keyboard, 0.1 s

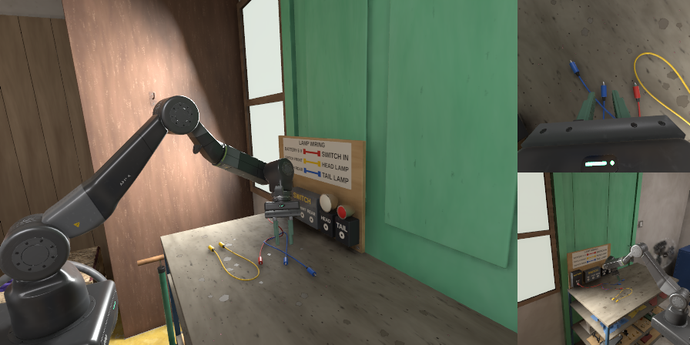R 54 382 799, -1 91 -42, -100 0 4, 31. Base. Camera 450, -1 20 98, 100 7 0

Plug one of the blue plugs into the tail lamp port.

> f2 e1
